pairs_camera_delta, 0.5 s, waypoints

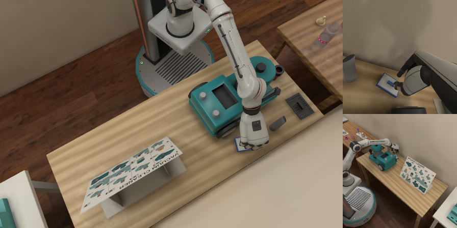R 362 113 1045, 7 35 93, 21 91 -36, 7, tips 21 46 176, 22 87 178, 9 62 106, -14 57 94, -30 56 85. Base. Camera 1133, -4 -34 -94

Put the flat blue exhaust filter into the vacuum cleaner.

position x=+3 y=+19 z=+54 rotation rx=+0.1 ry=+3.3 rz=+2.2 grip=+1 thumb thumb_x=+0 thumb_y=+0 thumb_z=+0 index index_x=+0 index_y=+1 index_z=+0 middle middle_x=+0 middle_y=+0 middle_z=+0 ring ring_x=+0 ring_y=+0 ring_z=+0 little little_x=+0 little_y=+0 little_z=+0 | base forward=+0 left=+0 turn_left=+0.0
